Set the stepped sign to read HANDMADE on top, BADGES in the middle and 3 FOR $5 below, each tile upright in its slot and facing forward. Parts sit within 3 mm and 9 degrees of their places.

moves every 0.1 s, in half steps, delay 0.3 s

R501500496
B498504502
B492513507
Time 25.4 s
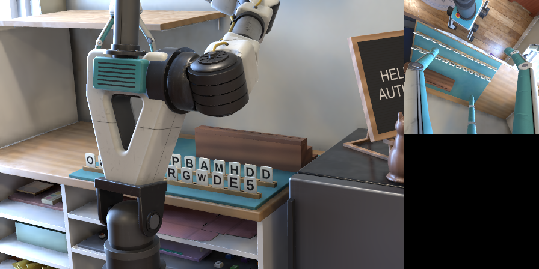C516 R448577678500600500418500558175t500404700i583548700m417548700e528540661

B483526514
B475538521
B470546525
B468549527
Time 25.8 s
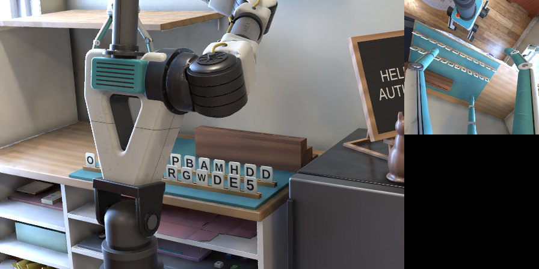C516 R444577677499600500418500557175t500404700i583548700m417548700e524540662

B468548527
B470543525
B476534520
B483523514
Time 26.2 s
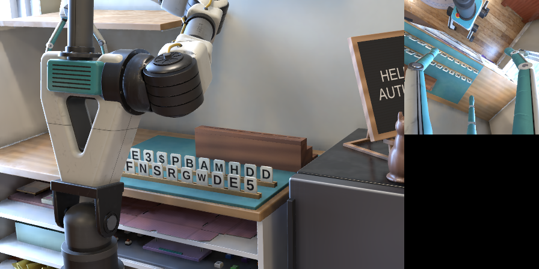C516 R412577678500600500414501550175t500404700i583548700m417548700e496540667

B492511507
hold
hold
hold
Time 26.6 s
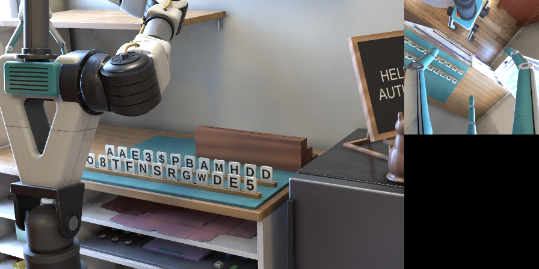C516 R390577676501600500411501546175t500404700i583548700m417548700e475540670

hold
hold
hold
hold
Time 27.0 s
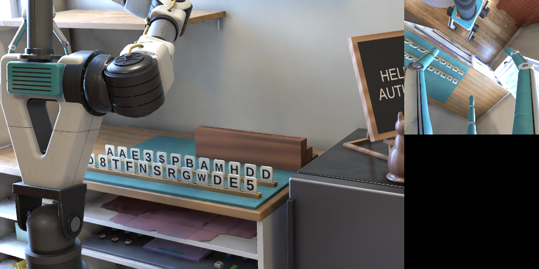C516 R393577675500600500411500546175t500404700i583548700m417548700e475540670

hold
hold
R506500500500510500500t500502500i499499500m501499500e509488495
R512500502503522500500t500507500i494497500m506497500e522468487
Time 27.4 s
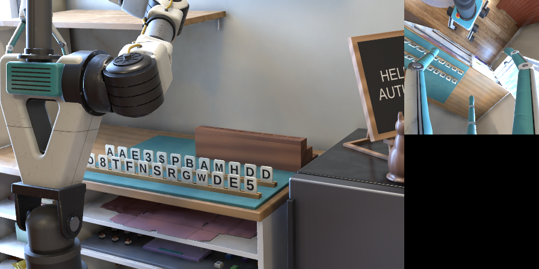C516 R391577676500600500411500546175t500404700i583548700m417548700e473540670

R522500508504548501500t500512500i490494500m510494500e546438470
R534500513506572502500t500511500i490495500m510495500e557418457
R547498521509600505500t500511500i491495500m509495500e563424453
R556498526510620506500t500511500i490495500m509495500e562444458
R561500530511634509500t500511500i491494500m509494500e562464463
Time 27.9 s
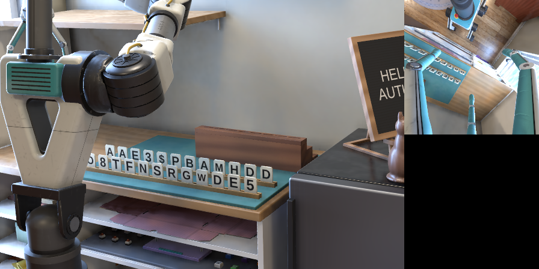C516 R393577676501600501416500555164t500411700i577544700m423544700e476535668

R562500531509640511500t500511500i491494500m509494500e556468464
R564500530510642513500t500511500i491494500m509494500
R564498530511642515500t500511500i490495500m510495500
R565500531511642517500t500511500i490495500m510495500
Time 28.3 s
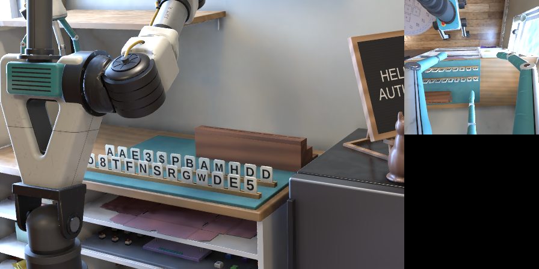C516 R401577681500600506464495593135t500426700i564537700m435537700e487523660

R564500533510642519500t500511500i490495500m510495500e550476459
R564508533510644522500t500511500i490494500m510494500
R565518531511644525500t500512500i490494500m510494500e547496469
R565540531511642527500t500512500i490494500m510494500
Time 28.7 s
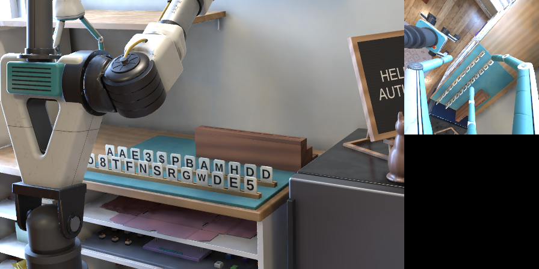C516 R411577687499599512542489590108t500441700i552531700m447531700e497518653

R565562531510640529500t500512500i490494500m510494500
R564588533510640532500t500512500i490494500m510494500
R562604531510640532500t500512500i489494500m511494500
R564616530510640535500t500513500i489494500m511494500e542528488
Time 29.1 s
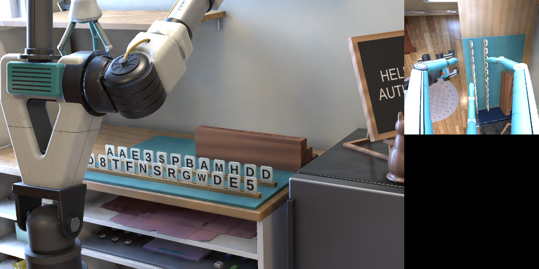C516 R421579693499598519595495532078t500456700i540523700m460523700e506515646

R564620530510640537500t500513500i489494500m511494500e540530489
R565620531509640542500t500511500i489493500m511493500e536536494
R564620530508638543500t500506500i495497500m505497500
R564620533510636545500t500503500i495497500m505497500
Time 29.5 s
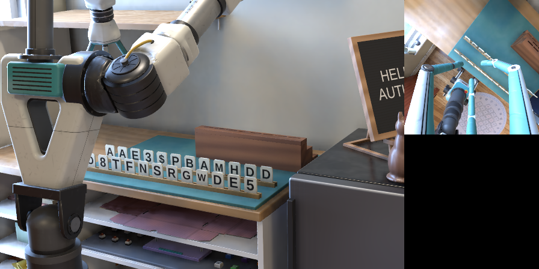C516 R432595700499597525589513456048t500472700i527516700m473516700e514519643

R562620529510632545500t500504498i495497498m505497498
R556612526508620543500t500510496i487492495m513492495
R547598521508604538500t500499500i499499500m501499500e524556512
R536574517507578529500e512542510
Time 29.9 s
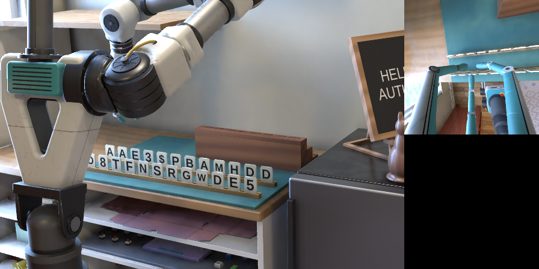C516 R442614706498595531528530409026t500483700i518510700m482510700e520524641

R525550511505554519500
R513528503503530513500
R506514500
hold
